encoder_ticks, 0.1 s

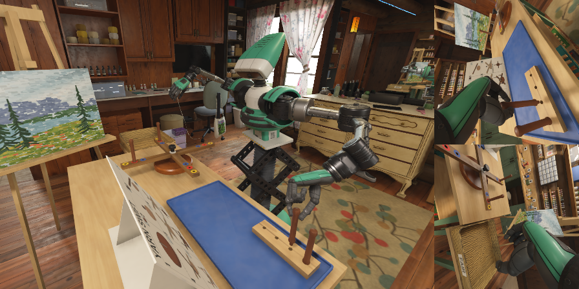R joints 87 103 -55 124 97 -63 -31, 438 -391 279, 37 -34 -86, 69 72 1, 53, tips 15 13 124, 21 80 126, 4 81 125, -12 81 122, -27 83 109. L joints 90 115 -86 80 136 -63 -114, 341 678 147, 45 31 -84, -56 83 1, 4, tips 15 -33 124, 16 -59 125, 6 -44 65, -10 -41 57, -21 -40 52. Torso joints 232. Base. Camera 707 1015 536, -34 -86 -39, -93 37 1
3041,3216,1427,3458,3149,1326,1697,53,15,13,124,21,80,126,4,81,125,-12,81,122,-27,83,109,3076,3358,1070,2960,3600,1332,751,4,15,-33,124,16,-59,125,6,-44,65,-10,-41,57,-21,-40,52,232,0,0,2048

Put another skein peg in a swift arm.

3041,3216,1426,3457,3149,1327,1696,53,15,12,124,21,80,126,4,81,125,-12,81,122,-27,82,109,3076,3374,1105,3026,3592,1295,758,0,16,-40,121,17,-52,123,6,-45,63,-11,-42,56,-21,-40,51,232,0,0,2048
